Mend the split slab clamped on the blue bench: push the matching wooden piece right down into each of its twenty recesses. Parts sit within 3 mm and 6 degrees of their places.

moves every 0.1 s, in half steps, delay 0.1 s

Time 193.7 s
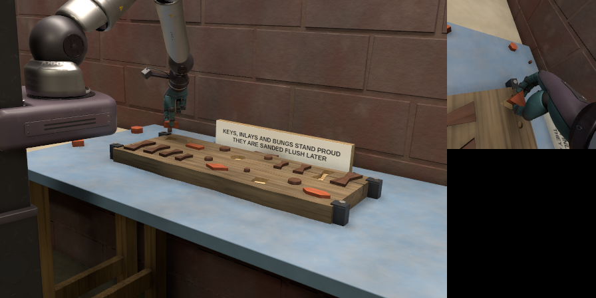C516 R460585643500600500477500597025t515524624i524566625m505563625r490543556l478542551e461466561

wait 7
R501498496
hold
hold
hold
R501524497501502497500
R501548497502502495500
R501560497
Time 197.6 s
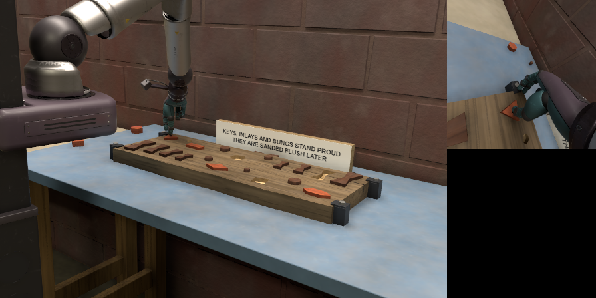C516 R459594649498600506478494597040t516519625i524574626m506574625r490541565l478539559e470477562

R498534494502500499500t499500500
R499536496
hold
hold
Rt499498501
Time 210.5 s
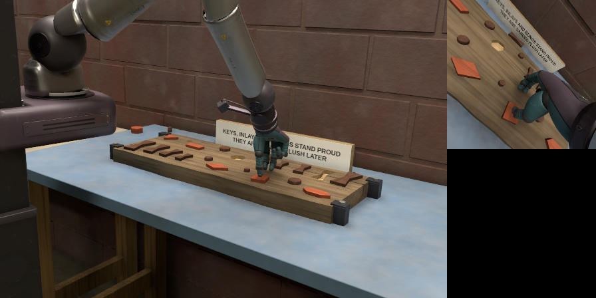C516 R531595549500600499543501590043t515518623i523576625m506576625r490540566l479539559e487475480

R495534498502498499500
Rt500499502
hold
hold
R495498498t500510501i500490500m500490500
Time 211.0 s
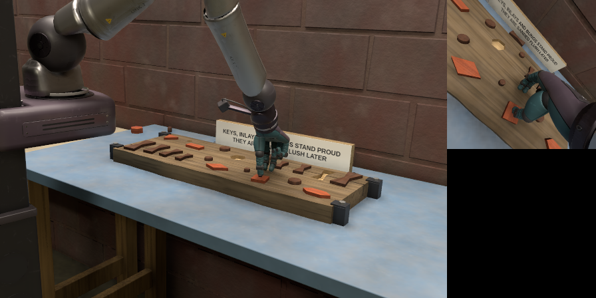C516 R531595549499600497542503591043t515518624i523576625m506576625r490540566l479539559e488474482

R497466499t501506500i500497500m500497500
R498438501t502518496i499491498m500492497r500501498l500500498
R499416503t503529490i499485496m500486495r500500497l501500497
R496418501t502528490i499484496m500485495r500500497
R497434499t499489504i501504502m500503503r500500502l500500502
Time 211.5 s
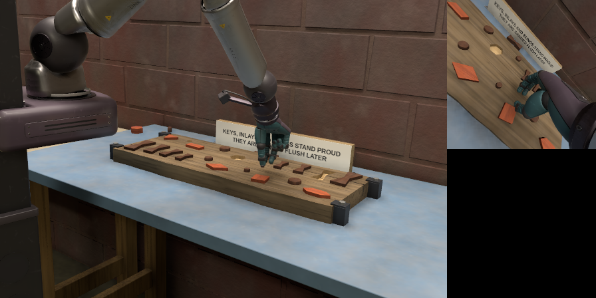C516 R531585549500600499542501591002t517543619i523560623m506561622r490540563l479539557e482466481

R497458499t499491505i500503502m500503503r500500501l500500501
Rt498482506i501506503m500507504r500500502l500500502
Ri500502501r500500501
hold
Ri500501500r500500501
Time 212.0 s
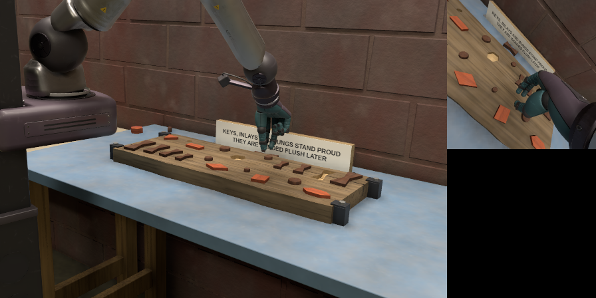C516 R531579549500600500542500591020t515530624i523565626m506565625r490540565l479539559e479462481

hold
hold
B501504500
B504516500
B508532500
B512545500
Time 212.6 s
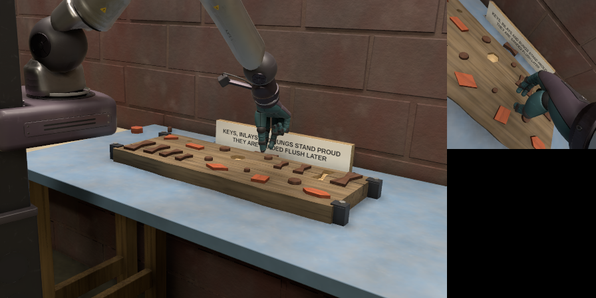C516 R529579552500600500542500591022t515528624i523566626m506566625r490540566l479539559e476462486

B513551500
B513549500
B510540500
B506525500
hold
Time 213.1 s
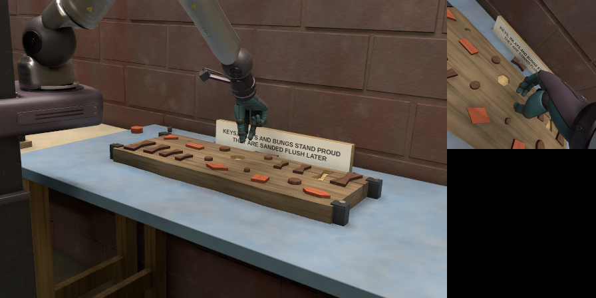C516 R517579575500600500542500591022t515528624i523566626m506566625r490540566l479539559e465462506

hold
hold
hold
hold
hold
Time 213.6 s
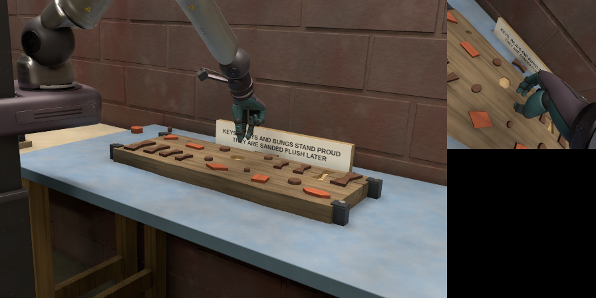C516 R517579574500600500542500591022t515528624i523566626m506566625r490540566l479539559e465463506

hold
R497498499
hold
hold
R485500524500498500500
R473504551500496500500
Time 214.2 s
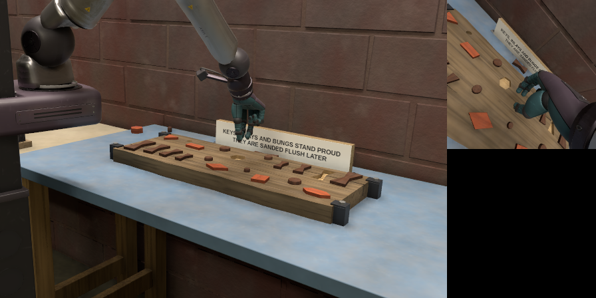C516 R516579575500600500542500591022t515528624i523566626m506566625r490540566l479539559e465462507

R457506584500494500500
R448508602500494500500
R440508616500492500500
R438508621500492500500
R438508623499492498500
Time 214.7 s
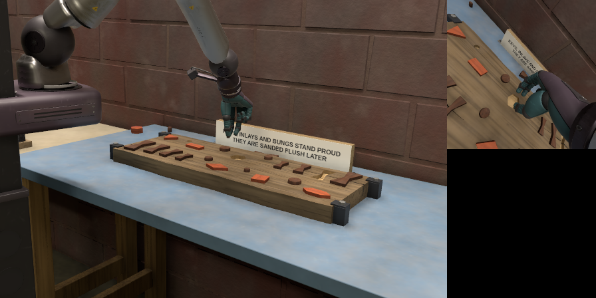C516 R507581596500600500537500593022t515528624i523566626m506566625r490540566l479539559e468462521

R438510623499492498500
R439510624500492500500
R439510624502492499500
R439508624502492499500
R438510623500490500500
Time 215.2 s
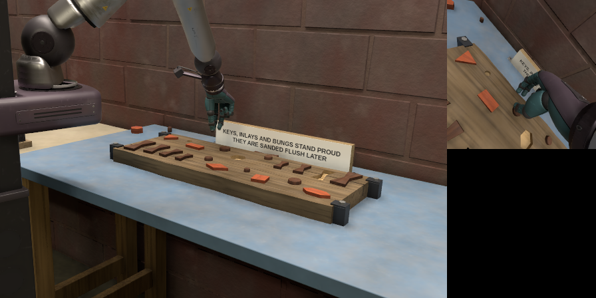C516 R494583621500600500532500595022t515528624i523566626m506566625r490540566l479539559e468462543

R438508623500490500500
R438510623500490500500
R438508623502492499500
R440508622502492499500
R440508622502492499500
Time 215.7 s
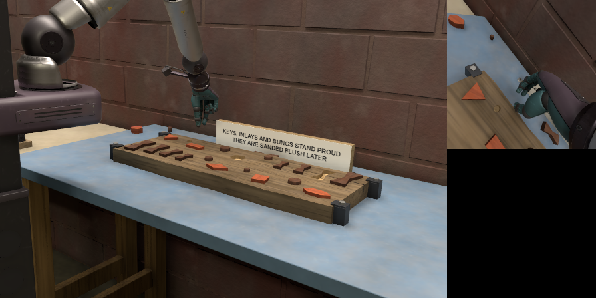C516 R482585647500600500526500597022t515528624i523566626m506566625r490540566l479539559e462464567

R440510622500492500500
R438508623499492498500
R438508623499492498500
R438508623502492499500e420538601
R440508622502492499500e420546595
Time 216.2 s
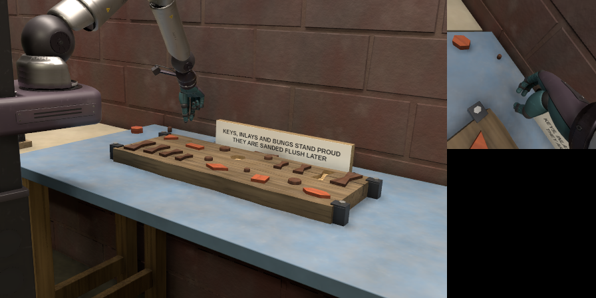C516 R470587673500600499520501598022t515528624i523566626m506566625r490540566l479539559e448470589

R440508622502492499500
R440508622502492499500
R441508619502492499500
R442508615500492500500
R449512600500492500500
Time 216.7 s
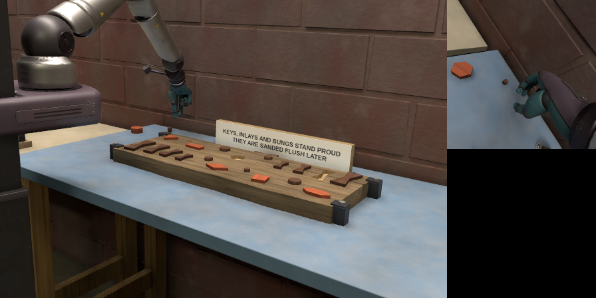C516 R458590698500600500514500599022t515528624i523566626m506566625r490540566l479539559e432483606

R459514579
R476510548502496499500
R488504521
hold
hold
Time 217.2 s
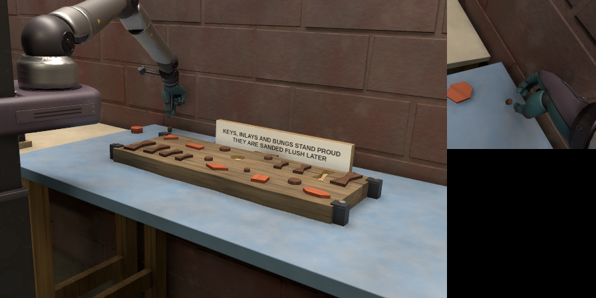C516 R452592709500600500511500599022t515528624i523566626m506566625r490540566l479539559e427492611

R499498498
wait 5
R502496493
hold
hold
R501498496
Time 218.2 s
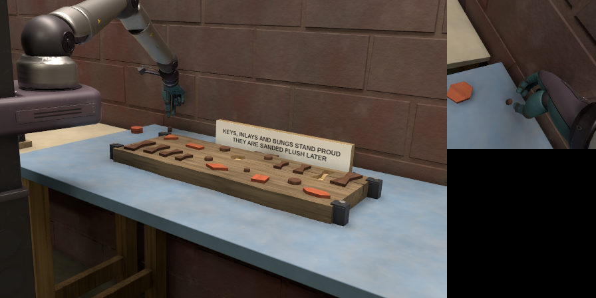C516 R453592709500600500511500599022t515528624i523566626m506566625r490540566l479539559e427491611

hold
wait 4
R499528498
R499556498
R499580498
R499576498
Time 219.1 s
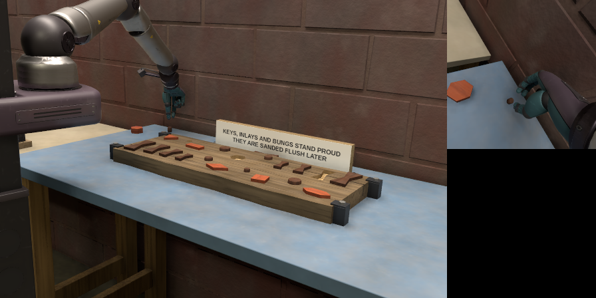C516 R453597709500600500511500599022t515528624i523566626m506566625r490540566l479539559e428497612

R501554496
hold
hold
hold
hold
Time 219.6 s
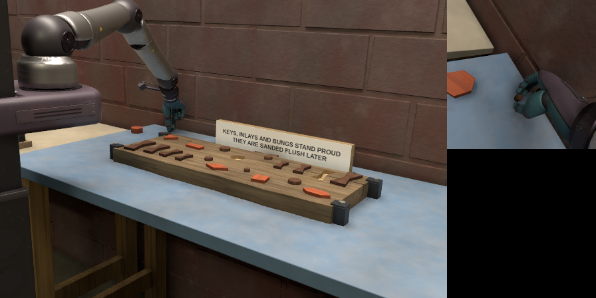C516 R453606709500600500511500599022t515528624i523566626m506566625r490540566l479539559e429502613

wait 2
Rt500506500i500494500m500495500
hold
Rt500506500i500494500m500494500
Rt500505500i500494500m500494500
Rt500501500i500498500m500497500
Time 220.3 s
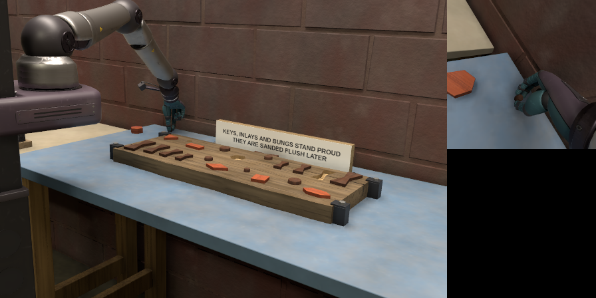C516 R453606709500600500511500599011t515533625i524560626m506560626r490540566l479539559e429502613

Rt501509497i499495498m500497498r500500499
Rt502517493i498492496m500494496r500500497l500500497
Rt503523491i498490496m500492495l501500497
R499484498t503521492i498489496r500500497
R499458496i498488496m499491496r500500497l501501498
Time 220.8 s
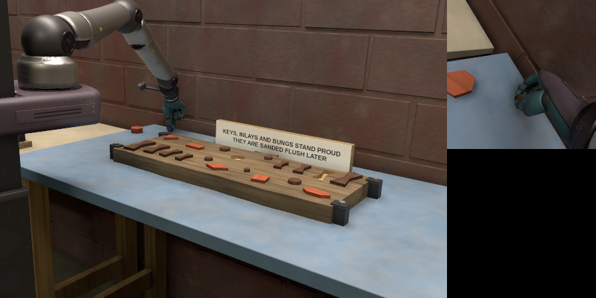C516 R453606709500600500511500599008t515536624i524559626m506559625r490540563l479539557e429502613

R502426487l500500498
R509400471r500500497l500500498
R517398445m500491496r500500497l500500498
R527414417
R533442392r500501498l500501498
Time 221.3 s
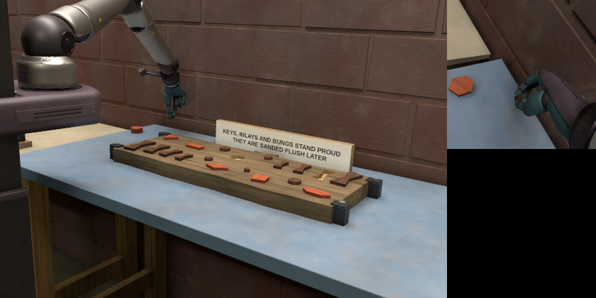C516 R455589702500600500512500599007t515536624i524559626m506558625r490540559l479540553e431484607

R538468377
R540486370
R540494368r500501499l500501499
R540498368
R540498368
